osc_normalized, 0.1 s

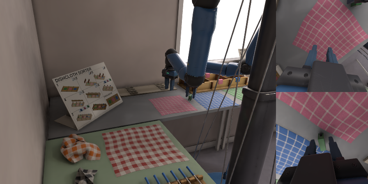R 417 15 33, 1 0 -100, 76 65 1, 38. L 421 184 112, 0 0 -100, -90 -44 0, 30. Base. Camera -774 823 629, 87 -31 -38, -33 -94 0

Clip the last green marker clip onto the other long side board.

[0.000, -0.003, -0.015, 0.000, 0.000, 0.000, 0.18, 0.000, 0.000, 0.000, 0.000, 0.000, 0.000, 0.36, 0.000, 0.000, 0.000]
